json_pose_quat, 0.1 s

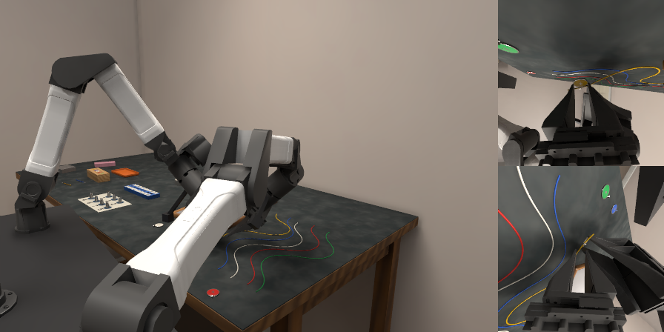R 427 42 49, -33 63 -70, -48 52 70, 16. L 404 62 43, 22 -77 -59, 90 39 -17, 24. Camera -28 -618 394, 60 77 -23, 79 -61 1
{"right": {"position": [0.427, 0.042, 0.049], "rotation": [0.059, 0.301, -0.871, -0.384], "gripper": 0.016}, "left": {"position": [0.404, 0.062, 0.043], "rotation": [0.329, 0.456, 0.767, -0.308], "gripper": 0.024}}

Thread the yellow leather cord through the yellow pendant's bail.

{"right": {"position": [0.427, 0.042, 0.055], "rotation": [0.056, 0.303, -0.870, -0.385]}, "left": {"position": [0.403, 0.062, 0.043], "gripper": 0.022}}
